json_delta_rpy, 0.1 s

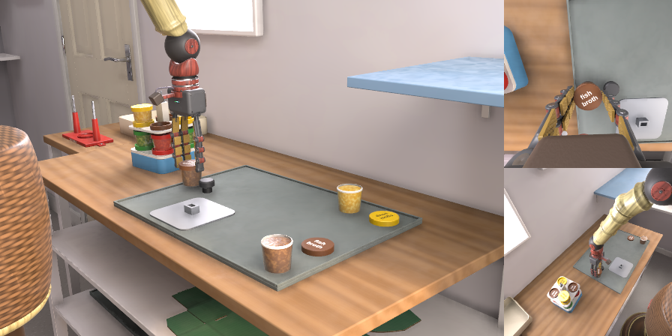R 572 -10 875, 0 0 -100, 0 -100 0, 57. Base. Camera -173 -1149 1259, 61 74 -29, 76 -64 -4

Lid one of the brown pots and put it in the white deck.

{"arm": {"position": {"x": 5.4, "y": 11.0, "z": 16.0}, "rotation": {"roll": 0.0, "pitch": -0.1, "yaw": 0.0}, "grip": 0.37}}
